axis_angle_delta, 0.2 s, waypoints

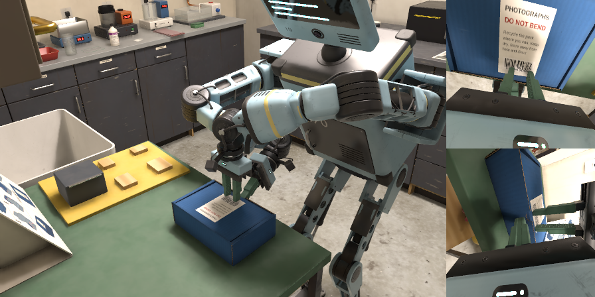R 478 -12 903, 90 19 -39, 39 2 92, 0. L 518 -19 931, 1 0 -100, 1 -100 0, 26. Base. Camera 1094 653 1562, -56 -68 -48, -75 66 -5

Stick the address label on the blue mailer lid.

right position: 0.1 -0.1 0.1; rotation: 0.88 0.42 0.24 0.2
left position: -0.3 -0.1 -0.3; rotation: -0.19 0.98 0.07 0.9
